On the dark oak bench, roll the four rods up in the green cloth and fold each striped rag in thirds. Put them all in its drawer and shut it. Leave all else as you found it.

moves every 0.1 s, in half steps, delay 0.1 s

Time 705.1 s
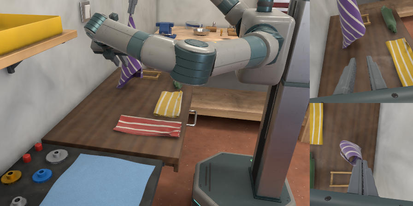C526 R471538559476596488405480526001e547489627 L466581501515567573598500479026e524547401

hold
hold
hold
hold
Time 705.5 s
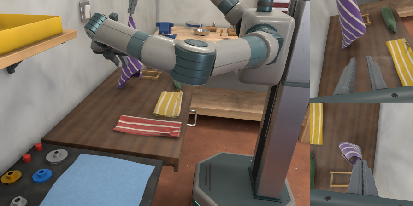C526 R471538559476596488405480526001e547489627 L466581501515567573598500479026e524547401

hold
hold
hold
hold
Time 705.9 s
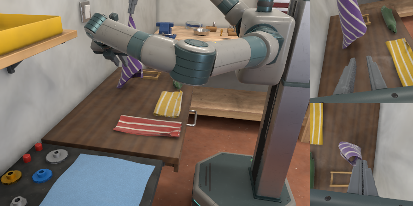C526 R471538559476596488405480526001e547489627 L466581501515567573598500479026e524547401

hold
hold
hold
hold
